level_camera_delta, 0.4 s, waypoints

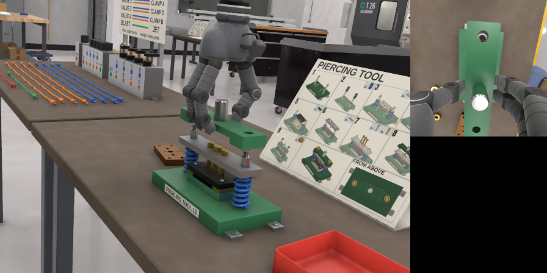R 49 193 829, 0 100 1, -85 0 -53, 43, tips 0 -32 175, 15 33 178, -15 33 178. Base. Camera 360, 3 27 96, 99 -10 0

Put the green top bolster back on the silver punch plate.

R501502498500500500485t500533486i500471490m500469490 B500500500
